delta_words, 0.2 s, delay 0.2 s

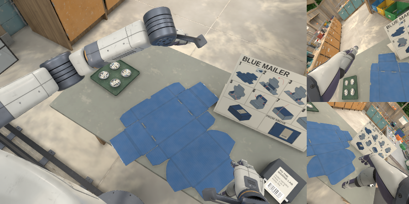R 230 648 99, 0 100 0, 39 0 92, 96, tips 37 0 125, 22 113 121, 4 111 125, -13 109 121, -28 104 102. L 68 516 496, 0 100 0, -39 0 -92, 29, tips 55 -103 75, 26 -142 99, 4 -153 102, -17 -144 97, -39 -121 88. Base. Camera 1656, -1 86 52, 100 1 0

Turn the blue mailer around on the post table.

R close 69t520602450i505528478m501540479r496531482l489517486 L right 0 close 1t500499499i500498497m500500500r500500500l499498497 B500500500
